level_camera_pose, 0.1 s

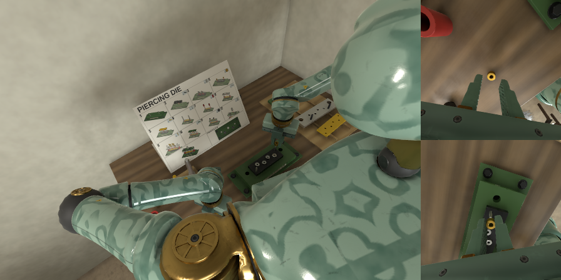R 168 687 495, 0 100 0, 90 0 -43, 15. L -69 744 262, 0 100 0, 90 0 -43, 30. Base. Camera 779, -9 79 61, 99 12 0
R542672374500600500590500457015 L483686316500600500590500457030 B500500500

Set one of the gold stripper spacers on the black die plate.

R542673374500600500590500457000
